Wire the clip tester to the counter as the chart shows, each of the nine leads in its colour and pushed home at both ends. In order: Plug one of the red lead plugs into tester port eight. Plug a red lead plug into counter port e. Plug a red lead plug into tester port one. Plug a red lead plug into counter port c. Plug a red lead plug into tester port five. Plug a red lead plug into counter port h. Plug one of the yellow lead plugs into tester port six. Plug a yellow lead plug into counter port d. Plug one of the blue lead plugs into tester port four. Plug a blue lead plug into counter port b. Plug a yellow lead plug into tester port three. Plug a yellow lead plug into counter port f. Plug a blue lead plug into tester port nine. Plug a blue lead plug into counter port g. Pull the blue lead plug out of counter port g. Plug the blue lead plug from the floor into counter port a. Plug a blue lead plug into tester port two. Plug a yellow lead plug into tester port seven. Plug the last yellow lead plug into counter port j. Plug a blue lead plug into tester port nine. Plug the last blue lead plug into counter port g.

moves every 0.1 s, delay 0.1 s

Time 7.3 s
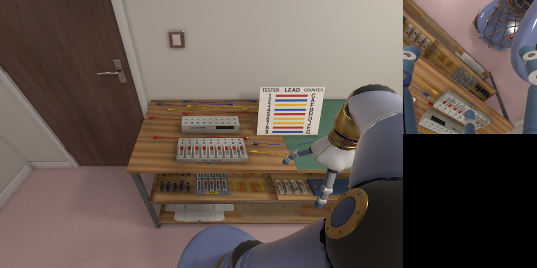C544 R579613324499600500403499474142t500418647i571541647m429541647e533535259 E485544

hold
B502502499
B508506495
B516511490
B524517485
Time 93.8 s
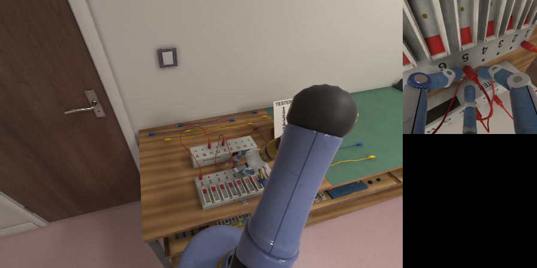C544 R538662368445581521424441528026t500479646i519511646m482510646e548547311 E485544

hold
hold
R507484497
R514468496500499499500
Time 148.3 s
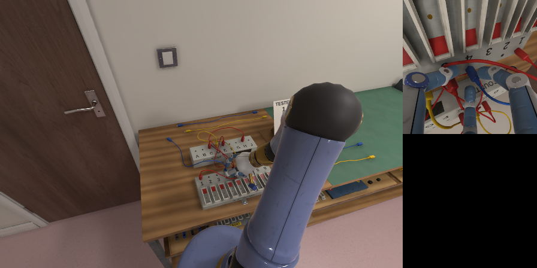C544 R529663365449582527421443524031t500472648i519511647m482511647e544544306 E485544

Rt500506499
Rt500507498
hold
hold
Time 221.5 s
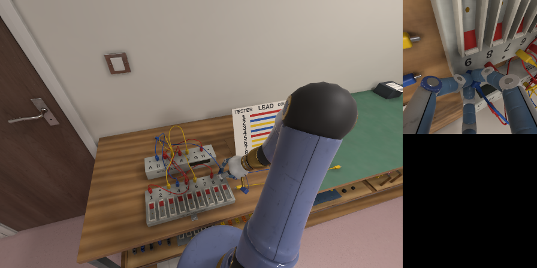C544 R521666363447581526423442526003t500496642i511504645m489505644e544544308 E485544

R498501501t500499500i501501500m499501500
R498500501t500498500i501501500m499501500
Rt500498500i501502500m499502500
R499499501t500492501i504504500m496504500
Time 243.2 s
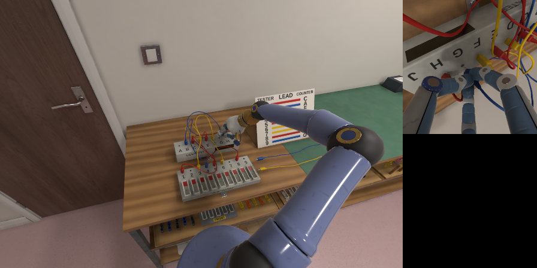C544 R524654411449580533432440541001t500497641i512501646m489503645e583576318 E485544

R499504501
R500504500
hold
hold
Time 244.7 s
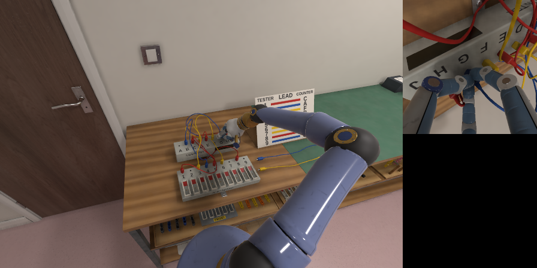C544 R524658412449580533431440541001t500498640i511502646m489504645e583578320 E485544

Rt500486505i501504499m499503500
R500501500t500482506i507508501m493507502
R500500500t500482506i508509501m493508502
R500499500t500492502i507509501m493506501
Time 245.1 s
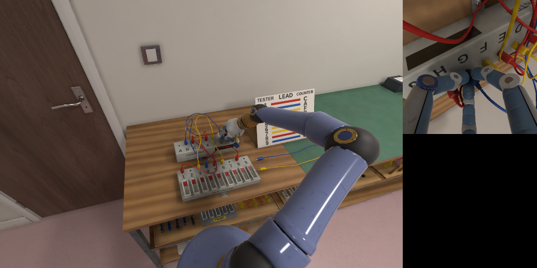C544 R524658411450580533431440541013t500486645i514504646m486507646e583578319 E485544

R501497500i502504500m496503500
R502495499t500497501i500501500m499500500
R504491497i499499500m501499500
R505489496
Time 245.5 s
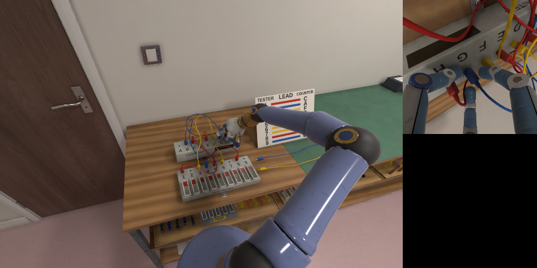C544 R524657411449580533432440541029t500479647i519512646m480512647e583577319 E485544

R504493498t500501500
Rm501498499
R500500500
Rm501498500
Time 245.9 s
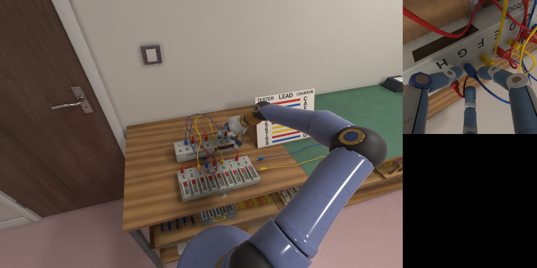C544 R526654410449580533432440541027t500479647i519511646m481511647e584576317 E485544

hold
hold
R498504501
R495509502499500500500
R495510503499500501500
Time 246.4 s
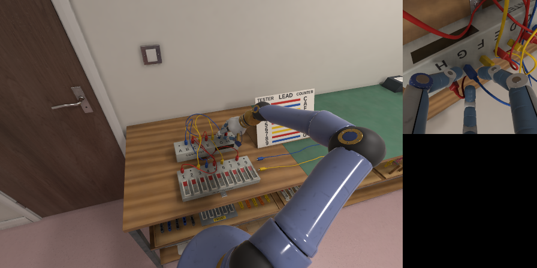C544 R525655411449580533432440541026t500479647i519511646m482511647e584576317 E485544

R496508503
hold
R500502500m500501500
Rt500498500
Rt500497500
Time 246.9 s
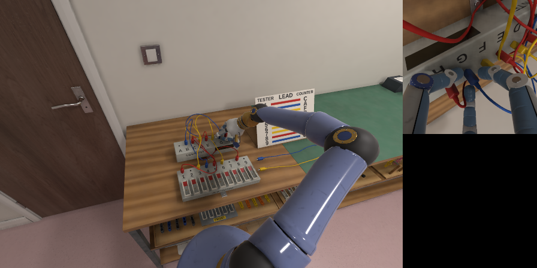C544 R524658411449580532432440542024t500481646i519511646m482510647e583578320 E485544

Rt500501501i498499500m503498500
Rt500503501i496497500m505497500
hold
Rt500504500i496497500m505496499
Rt500505500i496498500m505496499
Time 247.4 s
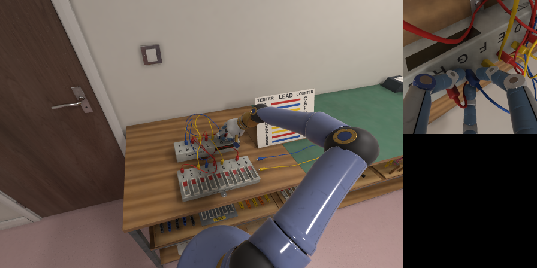C544 R524658411449580532432440542018t500484646i516509647m486509647e583578320 E485544

Rt500505500i496498500m501499499
Rt500501500i499499499m502499499
Rt500506497i490495495m511494495
Rt500513492i481489488m521488487
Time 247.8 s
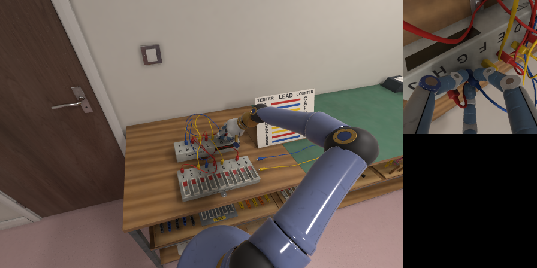C544 R524658411449580532432440542012t500489647i513507647m486508647e583578320 E485544

Rt500520488i472485480m529483479
Rt500518488i471485478m530483477
Rm530484477
hold
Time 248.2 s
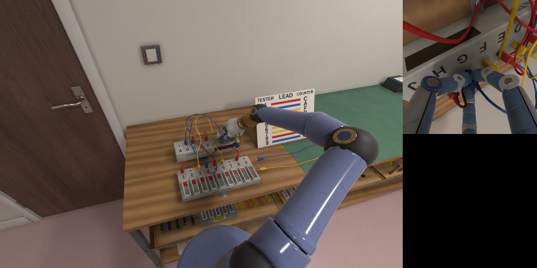C544 R524658411449580532432440542004t500494643i511504646m489505646e583578320 E485544

Ri472486479
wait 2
R500498499
R500497499
R500495499
R500492500
R500489500500500500500
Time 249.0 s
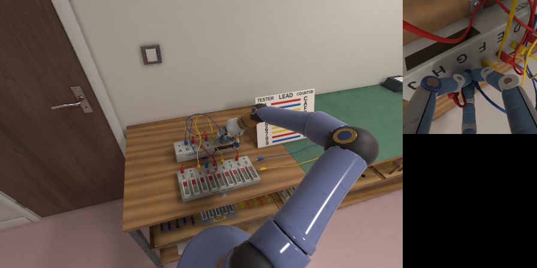C544 R524658411449580532432440542004t500494643i511504646m489504646e583578319 E485544

R500487499
R501486499e502497496
R500488500t500516490m529486478
R500493500
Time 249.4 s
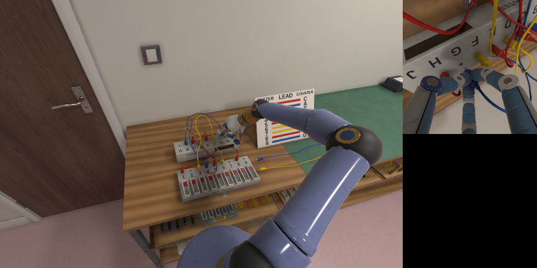C544 R524653411449580532432440542004t500494643i511504646m489504646e583576318 E485544

hold
hold
hold
R499485502i473487480
R498470504
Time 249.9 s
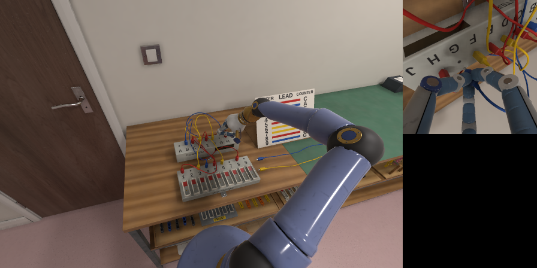C544 R524651411449580532432440542004t500494643i511504646m489504646e583576318 E485544

R495459507
R491453509t500511493i472490481m528487480
R482452513
R473456516t500510494i473491482m527488481
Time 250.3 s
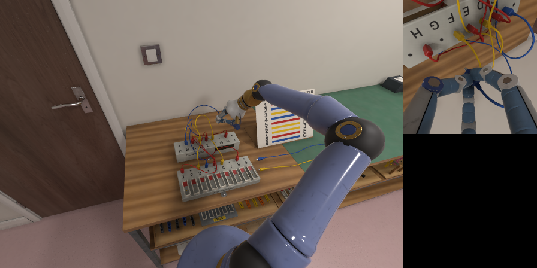C544 R521632415449580532432440542002t500497642i512502645m489504646e578569317 E485544

R463468520
R455479522t500509494i474492482m526489481
R448489521i474493483m526489482
R444496518e466507525
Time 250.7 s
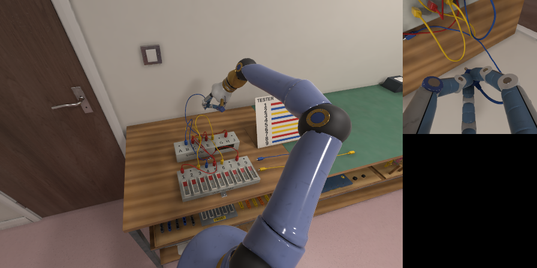C544 R503619423449580531432440542002t500497642i512502645m489504646e566567325 E485544

R442503513e467508522
R441507507
R441511499
R442514492
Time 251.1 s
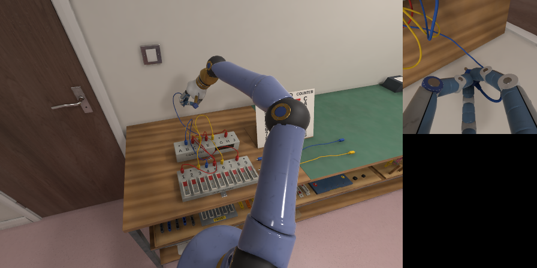C544 R478621428449580531431440542002t500497642i512502645m489504646e550569335 E485544

R444516488
R444518485t500508495i473494483m526490482
R445518483
R445518482500500501500
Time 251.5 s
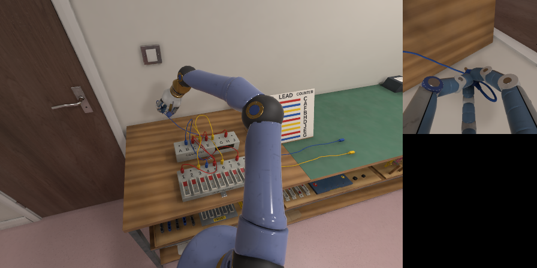C544 R453628423449580531432440542002t500497642i512502645m489504646e536569338 E485544

R445517481e469505503
R446517481e467505502
R447516478e465504499
R447514476e464504497
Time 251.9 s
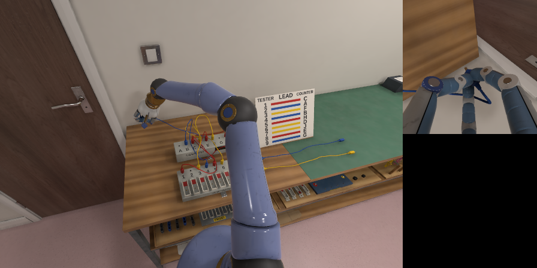C544 R428636414449580531432440542002t500497642i511503645m489504646e522571340 E485544

R450512476
R454511476i473495483m527490482
R460509479
R469507483
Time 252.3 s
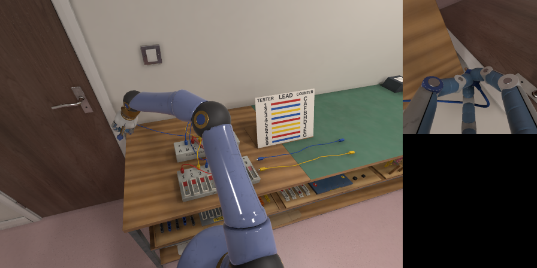C544 R407641404449580531432440542002t500497642i511503645m489504646e506573338 E485544

R483504490t500507496m527491482
hold
Rt500510494i476490484m525488483
hold
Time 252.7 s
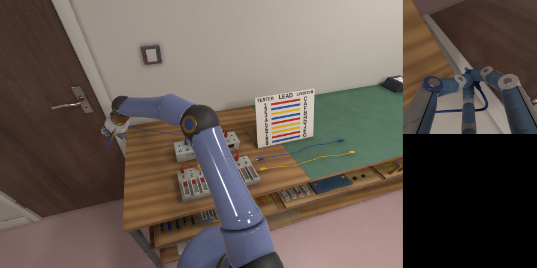C544 R400643400449580531432440542002t500497642i511503645m489504646e499574336 E485544

hold
Ri477491485
hold
Rt500509494m524489484
R491501494
R480503487
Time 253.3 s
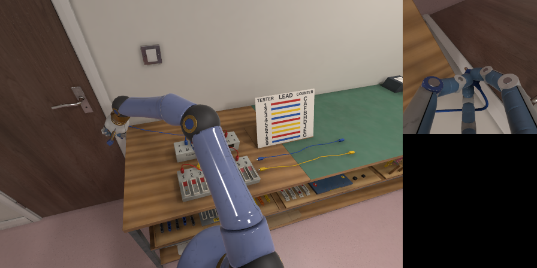C544 R400643400449580531432440542002t500497642i512502645m489503646e499574336 E485544

R472505481
R468506477
R468506474t500510494i476491484m525489483
R469505472
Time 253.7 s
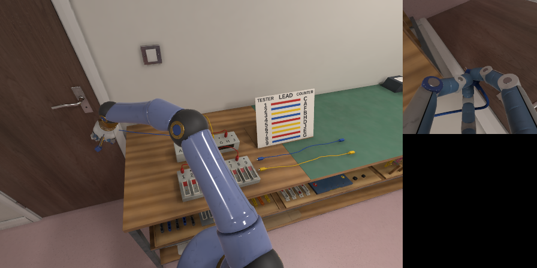C544 R389645393449580531432440542002t500497642i512502645m489503646e491576333 E485544

R472505470
R474505468
R476503466
R478503464e486498485
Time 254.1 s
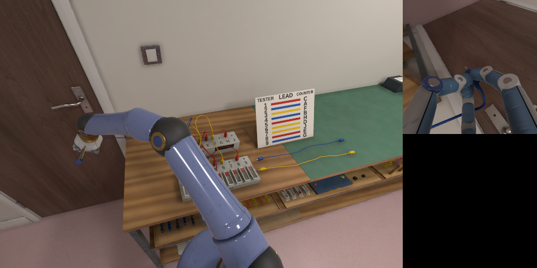C544 R377647380449580532432440542002t500497642i512502645m489503646e481577327 E485544

R480503462
R482502462
R484501463
R489501469t500506497i481490487m522496487
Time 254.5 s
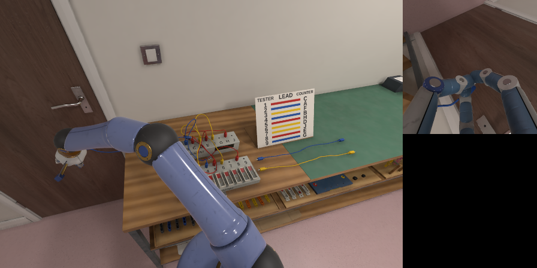C544 R368648364449580532432440542000t500499641i508504644m490497644e475575319 E485544

R494500481t500490506i503502502m501508502
R497500493t500491505i501501501m503507501
R500500500t500498501i491496496m512502496
Rt500495503i497500500m503504500
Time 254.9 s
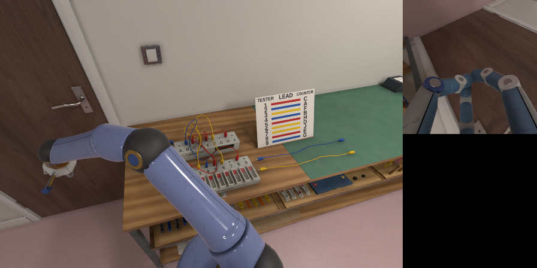C544 R364649355449580532432440542002t500496643i511505646m488500646e472573315 E485544

Rt500501500i496498498m506499497
Rt500500501i499500499m504500499
Rt500498502i500500501m500501501
Rm500501501
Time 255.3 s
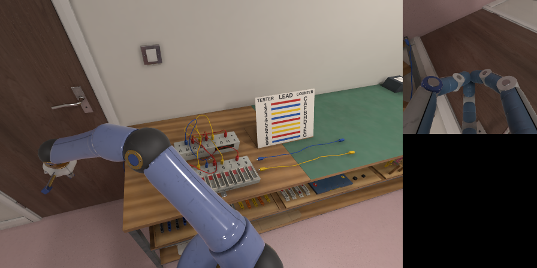C544 R365649355449580532432440542000t500493645i508504645m492504646e472573315 E485544

Rt500498501
hold
hold
hold
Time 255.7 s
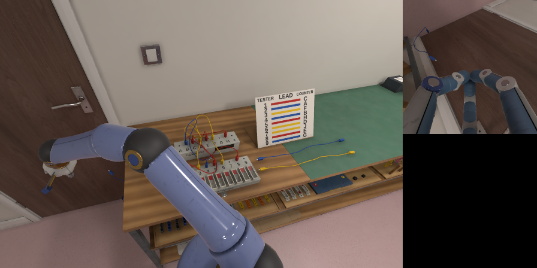C544 R365649355449580532432440542003t500491647i508505647m492505647e472573315 E485544

hold
hold
hold
hold
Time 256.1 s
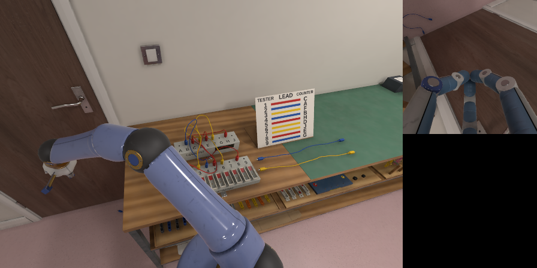C544 R365649355449580532432440542003t500491647i508504647m492505647e472573315 E485544

hold
hold
hold
R510497489t500496500i503502500m497502500
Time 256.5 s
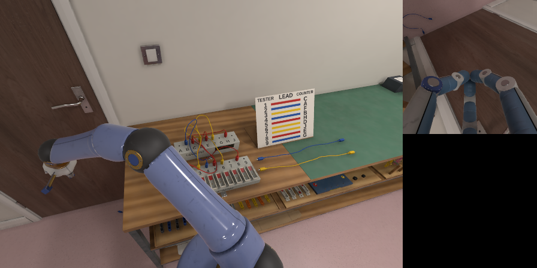C544 R365649355449580532432440542003t500491647i508504647m492505647e472573315 E485544

R520495478t500490500i508505500m492505500
R528493470t500489500i510506500m490506500
R532493466m493504500
R535492463m496502500
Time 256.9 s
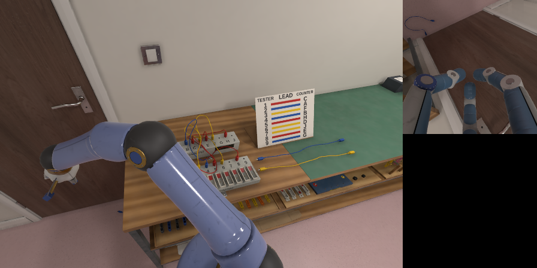C544 R372647347449579532432439542018t500482647i514508647m486508647e477563309 E485544

R536491462499500499500i501501500
R533492465
R529494469
R524495474
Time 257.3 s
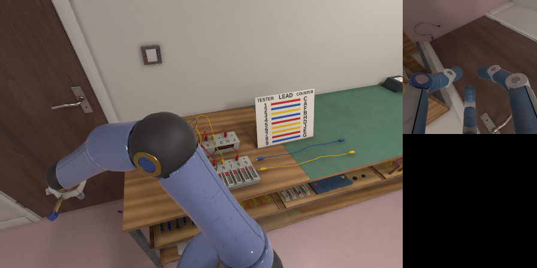C544 R387643331448579532433439542026t500479647i518511647m482510647e487549296 E485544

R519496480
R510498489
R503500496
hold
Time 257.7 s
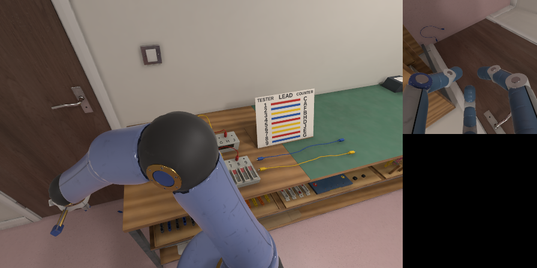C544 R395641323449579532432439542026t500479647i518511647m482510647e493544289 E485544

hold
E502500
E513502
E536505
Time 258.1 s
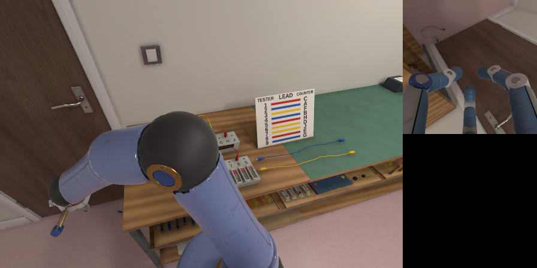C544 R395641323449580532432440542026t500479647i518511647m482510647e493544289 E485544

E566510
E596514
E622518
E642520
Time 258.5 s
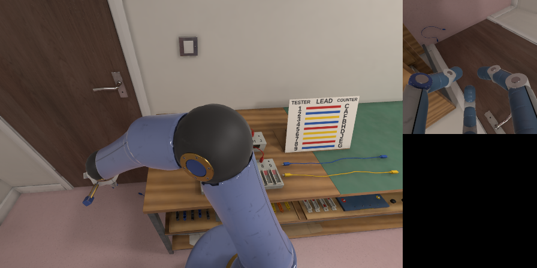C546 R419641345458580543444440557026t500479647i518511647m482510647e506544289 E498546

E655522
E660523
E657523
E646522
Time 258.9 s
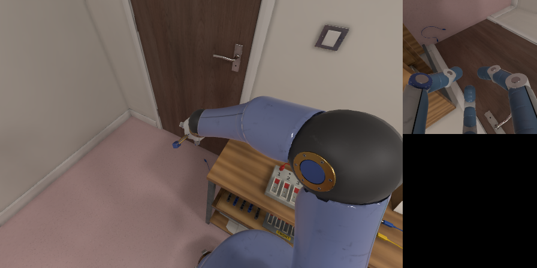C551 R504639371493580560490440579026t500479647i518511647m482510647e539542274 E536551

E627519
E602515
E571510
E540505
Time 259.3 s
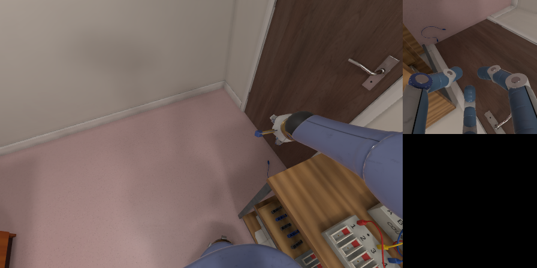C556 R579638346527580554535440572026t500479647i518511647m482510647e556541246 E569556

hold
hold
hold
hold
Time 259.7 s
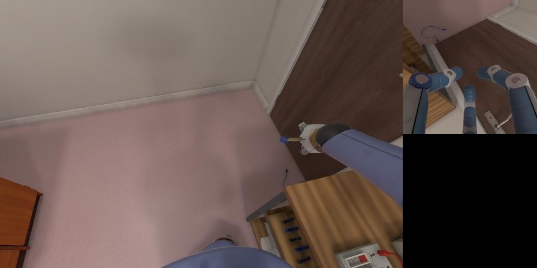C557 R594637335534580550545440566026t500479647i518511647m482510647e557540238 E577557

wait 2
E497500
E483498
E458494
E428490
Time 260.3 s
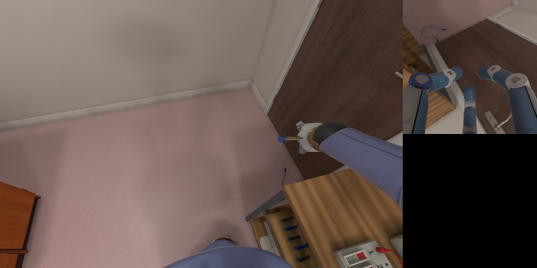C557 R590637338532580551542440568026t500479647i518511647m482510647e556540240 E575557

E399485
E374482
E354479
E343477
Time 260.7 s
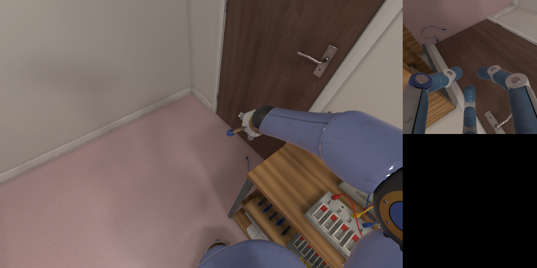C553 R537638366507580560509440579026t500479647i518511647m482510647e548541264 E550553

E340477
E344478
E357480
E378482
